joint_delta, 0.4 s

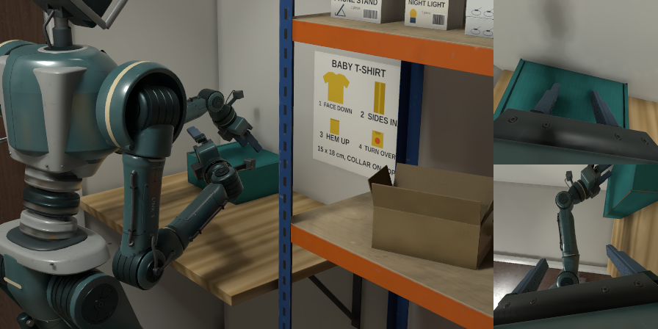R joints -12 0 -5 123 81 -58 3, 389 -21 207, 48 88 8, 31 -8 -95, 110. L joints 50 -8 -6 51 1 -61 -1, 727 105 120, 65 -13 -75, -20 -98 0, 59. Torso joints 437. Base. Camera -862 -1271 754, 71 63 -31, 66 -76 -1

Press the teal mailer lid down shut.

L502500500479500519500500 B500500500
